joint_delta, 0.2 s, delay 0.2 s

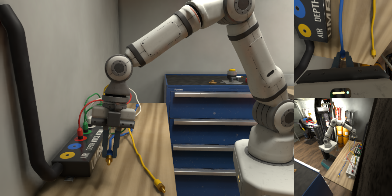R joints -32 26 96 13 48 90, 535 338 87, 6 24 -97, -91 -38 -15, 15. Torso joints 420. Camera 297 844 379, 25 -94 -25, -97 -26 0

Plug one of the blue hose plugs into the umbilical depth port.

R471465472301532541485
